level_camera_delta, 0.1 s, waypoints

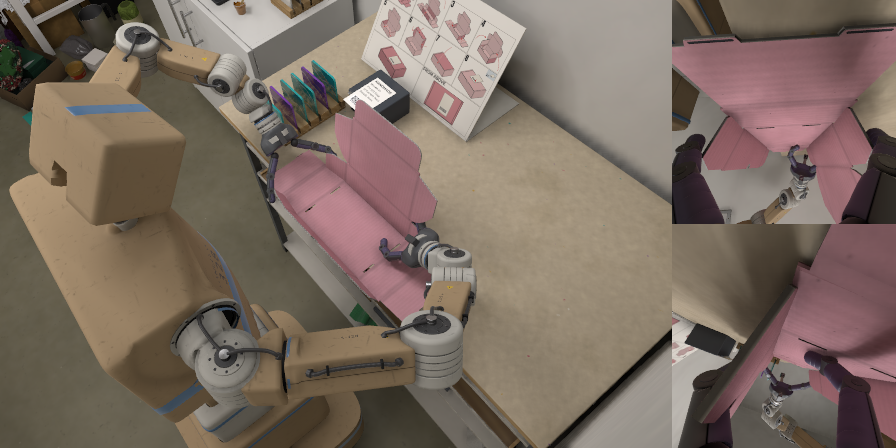R 18 1093 659, -46 54 71, -67 32 -67, 46, tips 0 -31 146, 0 31 146. L -192 1087 817, 46 70 -55, 78 -2 62, 126, tips 0 94 132, 0 -94 134. Base. Camera 1968, -9 84 53, 99 11 0

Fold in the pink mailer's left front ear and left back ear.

R496514498499501499516t500504498i500519502 L500497500500499499500t500495503i500505502 B500500500
